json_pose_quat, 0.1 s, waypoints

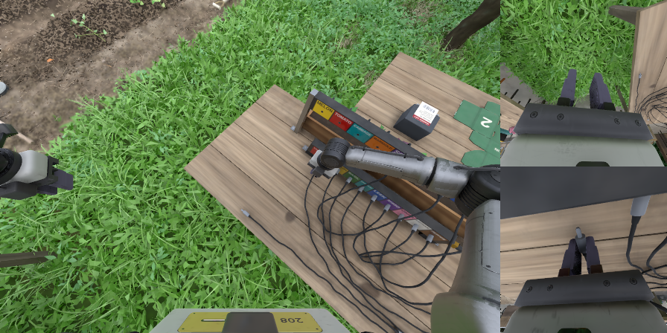R 462 -270 54, 0 0 -100, -63 -77 0, 12. L 330 450 333, 0 0 -100, 34 -94 0, 25. Base. Head 0 69. Camera 216 0 740, 36 0 -93, 0 -100 0
{"right": {"position": [0.462, -0.270, 0.054], "rotation": [0.000, -0.942, 0.336, -0.002], "gripper": 0.012}, "left": {"position": [0.330, 0.450, 0.333], "rotation": [0.001, 0.985, 0.173, -0.001], "gripper": 0.025}, "base": [0.000, 0.000, 0.000], "head": [0.001, 1.200]}

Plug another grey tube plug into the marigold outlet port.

{"right": {"position": [0.471, -0.290, 0.055], "rotation": [-0.004, -0.936, 0.352, -0.003], "gripper": 0.000}, "head": [-0.014, 1.189]}
